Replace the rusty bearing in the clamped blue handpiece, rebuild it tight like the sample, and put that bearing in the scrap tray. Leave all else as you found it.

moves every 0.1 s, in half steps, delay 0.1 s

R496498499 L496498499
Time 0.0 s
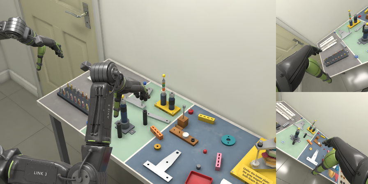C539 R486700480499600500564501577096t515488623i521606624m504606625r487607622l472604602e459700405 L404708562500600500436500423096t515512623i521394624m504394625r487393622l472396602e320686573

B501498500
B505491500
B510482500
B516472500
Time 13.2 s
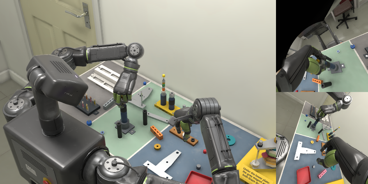C539 R532731474500600500461500592016t515525625i515568626m506543574r490540566l479539560e551709384 L477745537500600500548500588013t515469624i524444625m506440625r490460560l479460554e419704557

L498498499500490500500
L498498499500482500500t501483495r500499498l500499498
L497496501500476500500t502481493i498510496m500511495
L497496501500472500500t503478492i497511496m499513494r499499499
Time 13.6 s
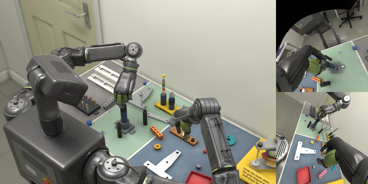C539 R532731474500600500461500592016t515525625i515568626m506543574r490540566l479539560e551709384 L477745537499600500540501592012t514469624i524444625m506439626r490459558l479460552e417704557

L498496499501470498500t504476491i497512495m499514493r500499499l500499499
L498496499501478498500i497511495m499515493
Lr500499499l500499499
Lt506476491r500499499
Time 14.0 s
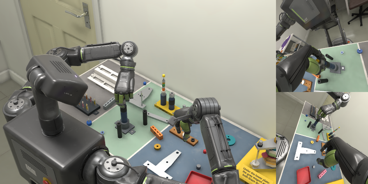C539 R532731474500600500461500592016t515525625i515568626m506543574r490540566l479539560e551709384 L477745537500600499524501597012t512469624i524445625m506439625r490458557l478459551e413705559

hold
L500496500502498501500
L498496499502486501500
L498496499501472498500
L498496499501458498500e460496508
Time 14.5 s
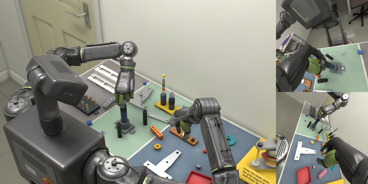C539 R532731474500600500461500592016t515525625i515568626m506543574r490540566l479539560e551709384 L477745537499600500520500598011t512469624i524445625m506439626r490458556l478458551e412705559

L499496502500446500500t508476491i498510496r499499500
L500496500502424501500
L500496500503402499500t512477492i498509497m498518492e408490507
L499496502501392498500
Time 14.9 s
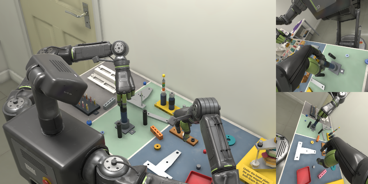C539 R532731474500600500461500592016t515525625i515568626m506543574r490540566l479539560e550708384 L477745537499600500479500598011t510468623i524446624m507438626r490457556l478458551e401705561

L499496504501390498500e411478495
L497496503500398500500t506477491i496512495m501516492e430464490
L495496503500406500500
L494496500501414498500t501478492i496514494m500514493e462458488
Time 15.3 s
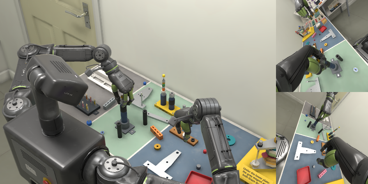C539 R532731474500600500462500592016t515525625i515568626m506543574r490540566l479539560e551709384 L477745537499600500417499555011t518468624i525443626m505440625r490457556l478458551e384700561

L494496500501418498500
L494496500500420500500
L494496500500420500500e513460493
L494496500499416502500t501479492m501515492
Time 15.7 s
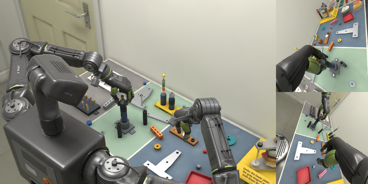C539 R532731474500600500461500592016t515525625i515568626m506543574r490540566l479539560e551709384 L477745536500600500400500497011t518467624i524442626m504440626r490457556l478458551e379692559

L494496500501412503500
L494496500501404503500e577462495
L494496498499394502500t500479492m500516492
L494496498501390503500e610462482
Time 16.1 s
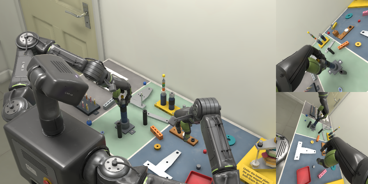C539 R532731474500600499461500592016t515525625i515568626m506543574r490540566l479539560e551709384 L477745537500600499422500437011t517467624i525442626m505439626r490457556l478458551e390685558

L494496498501390503500
L492496498501390503500e606476470
L492496498499390502500e595454452
L492496498499390504500t499479492e587438437
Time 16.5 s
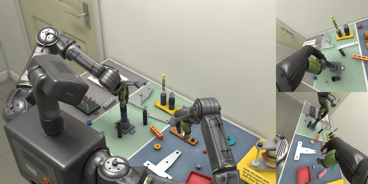C539 R532731474500600499461500592016t515525625i515568626m506543574r490540566l479539560e551709384 L478745537501600500492500400011t517467624i525442626m505439626r490457556l478458551e412679553

L493496496499392502500e572456443
L493496496499408502500e553488466
L493496496499430502500
L493496496499460502500
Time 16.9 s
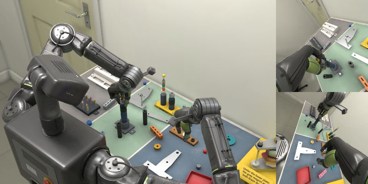C539 R532731474500600499461500592016t515525625i515568626m506543574r490540566l479539560e551709384 L478745537501600500562500422011t516467624i525443626m505439626r490457556l478458551e427670542

L494496494499484502500
hold
hold
hold
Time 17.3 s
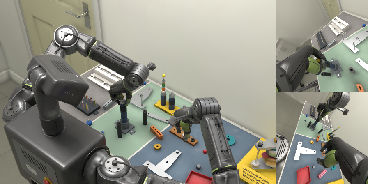C539 R532731474500600500461500592016t515525625i515568626m506543574r490540566l479539560e551709384 L478745537500600501576501435011t516467624i525443626m505439625r490457556l478458551e429671542

L496498499500500500500
Lt498479492i497513495m500516492
hold
hold
L498498499500500500500
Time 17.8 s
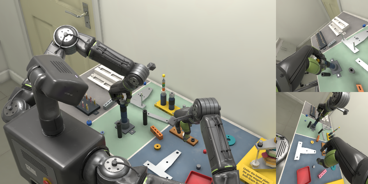C539 R532731474500600500461500592016t515525625i515568626m506543574r490540566l479539560e550709384 L478745537500600501576501435011t515468624i525444625m506439625r490457556l478458551e429671542

hold
hold
hold
L498498499500500500500
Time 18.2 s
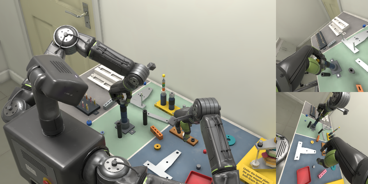C539 R532731474500600500461500592016t515525625i515568626m506543574r490540566l479539560e551709384 L478745538500600501576501435011t514468624i525445625m506439625r490457556l478458551e430672542

Lt502478492i497510496
hold
hold
L495496496498504499500t502481493i497509496m499514493
